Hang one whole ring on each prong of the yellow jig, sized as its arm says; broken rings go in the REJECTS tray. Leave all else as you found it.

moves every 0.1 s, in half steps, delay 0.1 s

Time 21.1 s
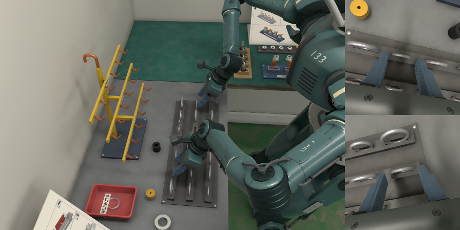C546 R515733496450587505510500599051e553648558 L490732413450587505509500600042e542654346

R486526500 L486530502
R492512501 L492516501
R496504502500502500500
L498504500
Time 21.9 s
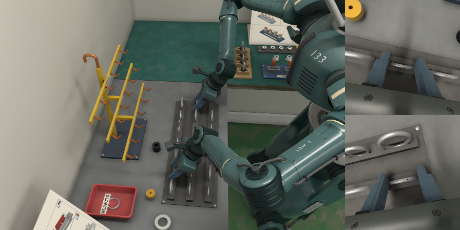C546 R512738496450587506511500599042e551651555 L487738413450587504509500600033e540658349

hold
R500498500 L500502502
R500488500 L500488502502502498494
R500474500 L498470502
R498452500e505466509 L496442500500500502500
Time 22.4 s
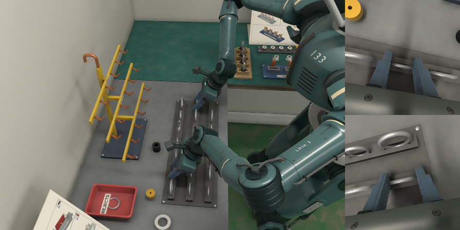C546 R512737496450587506511500599041e551651556 L487737414451587505510500600033e540658349

R496434500e509454511 L494420503e500476496
R484422500e511448511 L482406514e494446503
R470420503e511452507 L469404525500500500500
R447424502e506452503 L451404539500500502500
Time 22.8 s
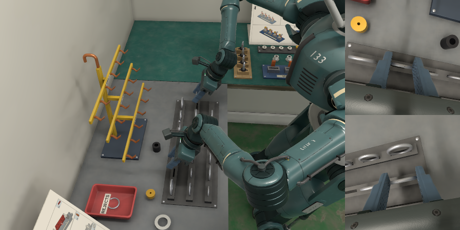C546 R510722496450587506511500599041e553640558 L484719415450586505510500599033e539646349

R434438501e497462492 L446416548
R424446499498498500500e492466483 L440420552500500502500
R420450499e490474483 L438420553
R419448501 L438420551500500504500
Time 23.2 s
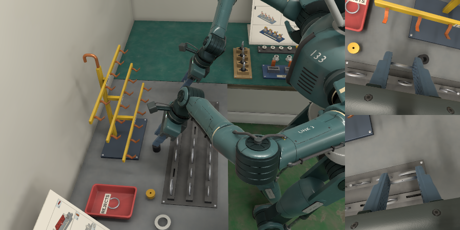C546 R498711496451587505510500599041e552634556 L474703424449586505510500599033e535640356

R421450501 L438418551
R421450501 L438422551
R422452499500500500500 L438420553
R424452499 L440424550500500502500
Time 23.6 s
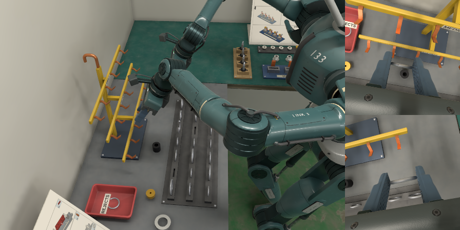C546 R481700497450587505510500599041e549630552 L461686435448585505510500599033e531634370

R430456500 L444428546500500504500
R441464501 L456442537
R458474501 L467456528502500504500
R476486499 L480474516
